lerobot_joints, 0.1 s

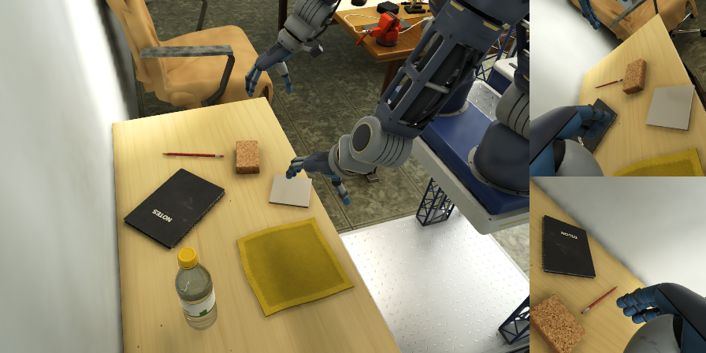R joints 10 19 -16 135 115 21 -124, 608 -253 201, 1 9 -100, 99 -14 0, 81, tips 13 -9 103, 18 88 104, 3 89 105, -11 89 102. L joints 12 26 8 130 78 30 -135, 598 65 168, -1 -1 -100, -51 86 0, 81, tips 13 23 96, 18 -102 96, 3 -102 98, -11 -102 94. Torso joints 541. Camera 866 569 759, -20 -68 -71, -96 29 0
{"right_j1.pos": 9.9, "right_j2.pos": 18.9, "right_j3.pos": -16.0, "right_j4.pos": 134.9, "right_j5.pos": 114.9, "right_j6.pos": 20.5, "right_j7.pos": -123.9, "right_grip.pos": 100, "right_thumb_x.pos": 12.6, "right_thumb_y.pos": -9.2, "right_thumb_z.pos": 103.3, "right_index_x.pos": 17.7, "right_index_y.pos": 87.9, "right_index_z.pos": 104.3, "right_middle_x.pos": 3.3, "right_middle_y.pos": 88.8, "right_middle_z.pos": 105.3, "right_ring_x.pos": -10.5, "right_ring_y.pos": 88.8, "right_ring_z.pos": 102.2, "left_j1.pos": 11.6, "left_j2.pos": 26.5, "left_j3.pos": 8.0, "left_j4.pos": 129.5, "left_j5.pos": 77.7, "left_j6.pos": 30.4, "left_j7.pos": -135.3, "left_grip.pos": 100, "left_thumb_x.pos": 12.6, "left_thumb_y.pos": 22.7, "left_thumb_z.pos": 96.0, "left_index_x.pos": 17.6, "left_index_y.pos": -101.6, "left_index_z.pos": 96.3, "left_middle_x.pos": 3.3, "left_middle_y.pos": -102.1, "left_middle_z.pos": 97.6, "left_ring_x.pos": -10.6, "left_ring_y.pos": -102.5, "left_ring_z.pos": 94.4, "t1.pos": 540.7}

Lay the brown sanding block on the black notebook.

{"right_j1.pos": 7.3, "right_j2.pos": 23.6, "right_j3.pos": -17.7, "right_j4.pos": 133.6, "right_j5.pos": 122.9, "right_j6.pos": 22.9, "right_j7.pos": -128.3, "right_grip.pos": 100, "right_thumb_x.pos": 12.5, "right_thumb_y.pos": -9.3, "right_thumb_z.pos": 103.3, "right_index_x.pos": 17.8, "right_index_y.pos": 88.0, "right_index_z.pos": 104.3, "right_middle_x.pos": 3.3, "right_middle_y.pos": 88.6, "right_middle_z.pos": 105.3, "right_ring_x.pos": -10.6, "right_ring_y.pos": 88.9, "right_ring_z.pos": 102.2, "left_j1.pos": 9.5, "left_j2.pos": 30.8, "left_j3.pos": 9.3, "left_j4.pos": 126.5, "left_j5.pos": 73.0, "left_j6.pos": 32.2, "left_j7.pos": -137.2, "left_grip.pos": 100, "left_thumb_x.pos": 12.5, "left_thumb_y.pos": 23.4, "left_thumb_z.pos": 95.4, "left_index_x.pos": 17.5, "left_index_y.pos": -101.8, "left_index_z.pos": 96.1, "left_middle_x.pos": 3.3, "left_middle_y.pos": -102.3, "left_middle_z.pos": 97.6, "left_ring_x.pos": -10.6, "left_ring_y.pos": -102.3, "left_ring_z.pos": 94.5, "t1.pos": 540.7}
